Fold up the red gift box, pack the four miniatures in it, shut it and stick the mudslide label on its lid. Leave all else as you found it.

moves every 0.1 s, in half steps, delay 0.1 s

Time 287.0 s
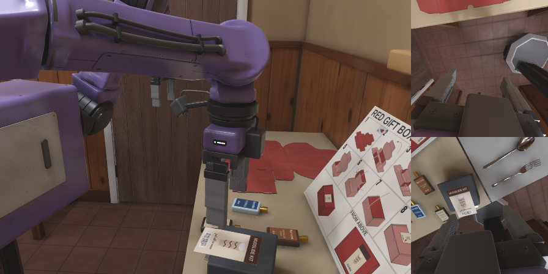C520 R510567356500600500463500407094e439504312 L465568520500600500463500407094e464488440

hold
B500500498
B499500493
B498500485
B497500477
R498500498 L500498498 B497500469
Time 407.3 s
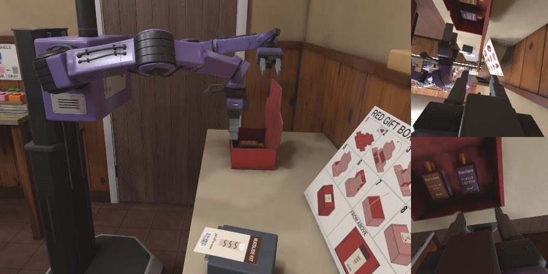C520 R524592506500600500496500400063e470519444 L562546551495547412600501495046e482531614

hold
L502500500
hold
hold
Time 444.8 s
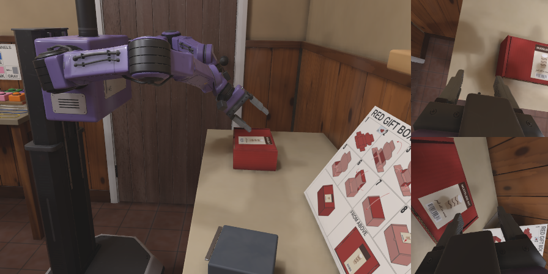C520 R541578503575566495565425484094e466521432 L527579568550587497494500400093e460524643

R387454402524522532500e421468393
R387454404524524532500e412474396
R392456409524522530500
R421468434517516523500 L500500500
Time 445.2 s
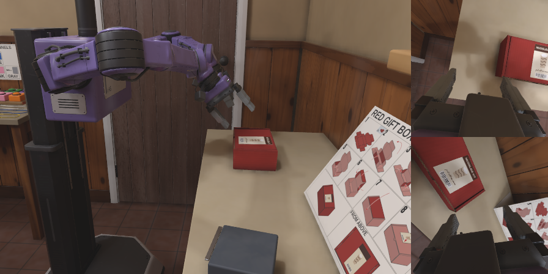C520 R524570488563578496573440467094e453516415 L527579568550587497494500400094e460524643

R453482461
hold
hold
R500500500500502502500
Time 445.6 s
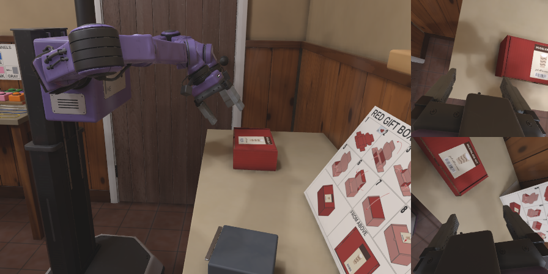C520 R518568483558581497575446462094e447515410 L527579568550587497494500400094e460524643

hold
hold
hold
hold
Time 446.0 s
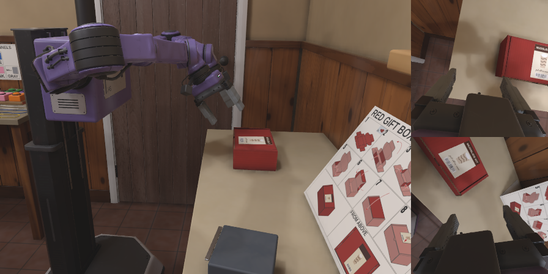C520 R518568483558582497575446461094e448515411 L527579568550587497494500400094e460524643

hold
hold
hold
hold
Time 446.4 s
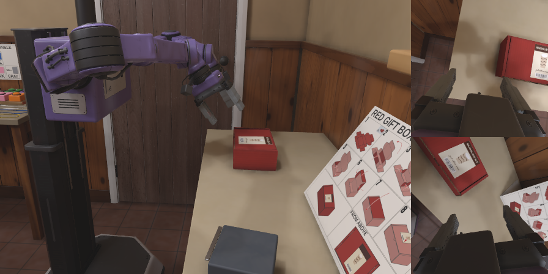C520 R518568483558582497575446461094e448515411 L527579568550587497494500400094e460524643

hold
hold
hold
hold
